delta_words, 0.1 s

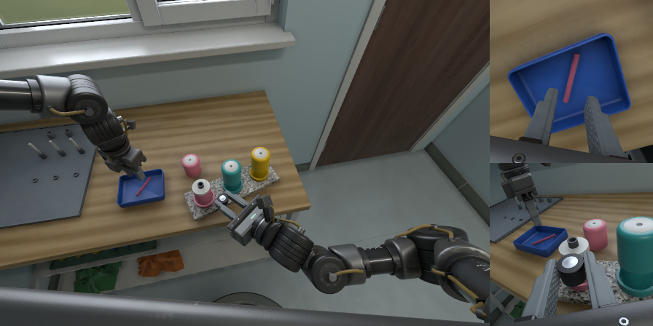R -54 554 280, -72 23 65, 67 0 74, 27. L -336 610 395, 0 100 0, 93 0 -37, 30. Base. Camera 691, 0 81 58, 100 0 0

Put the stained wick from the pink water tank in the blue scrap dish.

R right 0 close 27 L left 7 up 21 away 4 tipaway 1 ccw 2 open 1 B500500500
